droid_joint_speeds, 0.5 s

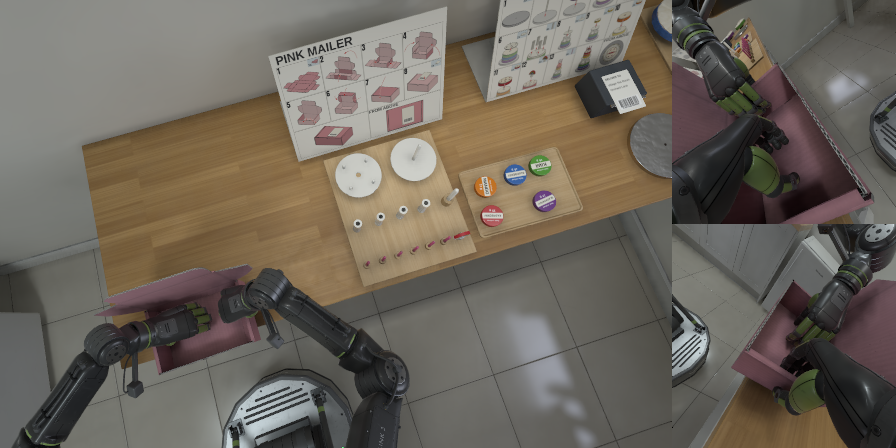R joints 42 32 -40 90 76 -82 -50, 474 -130 36, 1 -4 -100, 6 100 -4, 21, tips 15 32 123, 20 68 125, 4 69 125, -12 68 121, -27 68 109. L joints 58 24 -69 82 84 -64 -44, 478 11 18, 1 2 -100, 1 100 2, 45, tips 15 -17 124, 21 -77 125, 4 -77 125, -13 -77 121, -27 -79 109. Torso joints 472. Base. Camera 381 -335 1050, 21 -8 -97, -35 -94 0

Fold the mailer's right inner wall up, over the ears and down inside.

[-0.07, 0.03, 0.09, -0.01, 0.11, 0.07, -0.09, 0.96, 0.002, 0.017, -0.007, 0.000, -0.011, -0.003, 0.001, -0.011, -0.003, 0.000, -0.007, -0.001, 0.000, -0.005, 0.000, 0.00, 0.00, 0.00, 0.00, 0.00, 0.00, 0.00, 0.50, 0.000, 0.000, 0.000, 0.000, 0.000, 0.000, 0.000, 0.000, 0.000, 0.000, 0.000, 0.000, 0.000, 0.000, 0.000, 0.000, 0.000, 0.000, 0.000]
